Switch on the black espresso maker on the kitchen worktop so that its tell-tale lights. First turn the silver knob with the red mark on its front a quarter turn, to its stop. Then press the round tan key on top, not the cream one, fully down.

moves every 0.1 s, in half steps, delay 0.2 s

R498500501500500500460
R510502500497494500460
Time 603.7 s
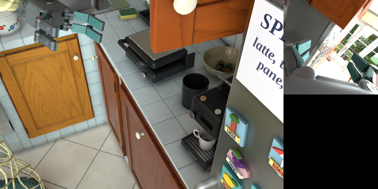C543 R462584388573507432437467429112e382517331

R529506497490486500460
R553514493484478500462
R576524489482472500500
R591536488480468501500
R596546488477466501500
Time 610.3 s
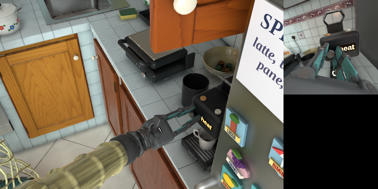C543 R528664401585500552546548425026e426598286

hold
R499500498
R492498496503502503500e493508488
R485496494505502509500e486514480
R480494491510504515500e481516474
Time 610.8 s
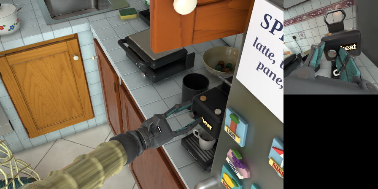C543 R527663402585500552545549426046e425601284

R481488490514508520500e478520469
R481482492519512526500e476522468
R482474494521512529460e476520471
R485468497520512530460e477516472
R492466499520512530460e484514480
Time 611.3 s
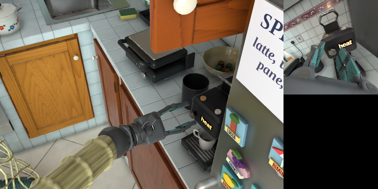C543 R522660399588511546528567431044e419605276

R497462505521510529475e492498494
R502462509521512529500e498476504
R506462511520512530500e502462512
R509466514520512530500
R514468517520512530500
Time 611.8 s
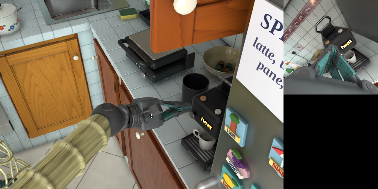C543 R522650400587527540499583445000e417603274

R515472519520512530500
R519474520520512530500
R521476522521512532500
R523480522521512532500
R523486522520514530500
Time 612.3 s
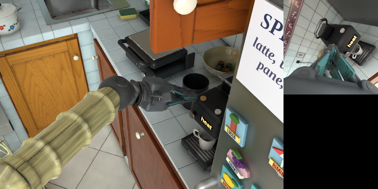C543 R527643405581544538469588464000e420592282

R523490522520514530500
R525494521521512529500
R522500518520510528500
R518504516519510526500
R513502510515510521500
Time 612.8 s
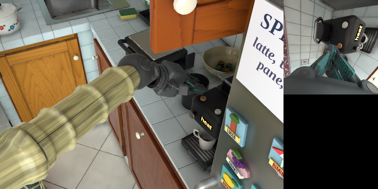C543 R533641410571558539443581485000e424585291

R508502506510506515500
R504500505
R501500502501500502500
hold
hold
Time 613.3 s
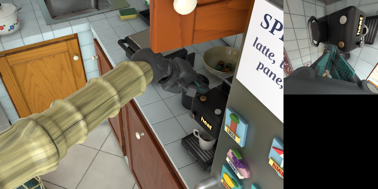C543 R536642412566563541433574494000e426585293

R499508496
R499516493
R501518494
R499514498
R498512501
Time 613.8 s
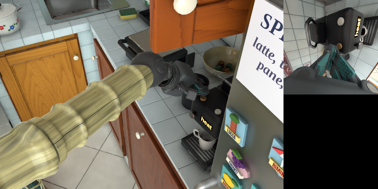C543 R536644411566563541433574495000e426586292

R498510501
hold
hold
R493488498
R487472493
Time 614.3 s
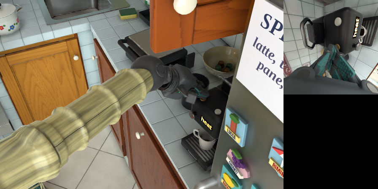C543 R536646411566562541434575494000e427587292

R469462481
R453460471500500500539
R438468462
R434478461500500500540
R437486461500500503540
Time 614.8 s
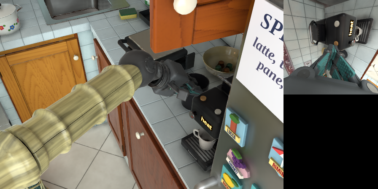C543 R526637405566562541434574495012e419585284

R444490466500500503540
R457494476500500500540
R470496486500500500540
R485498494498500501525
hold
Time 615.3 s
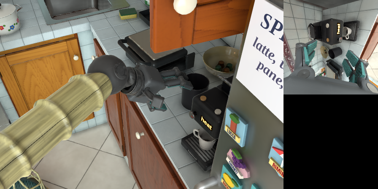C543 R513635396566562541433574495104e408588273

hold
hold
hold
R500500500
hold
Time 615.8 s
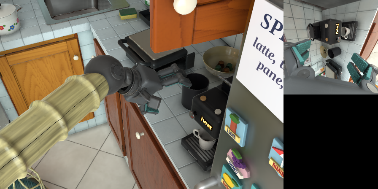C543 R512635396566563541433574494112e408587273

hold
R498498501
hold
hold
hold
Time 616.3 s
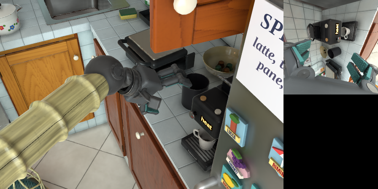C543 R512635396566563541433574494112e408587273

done
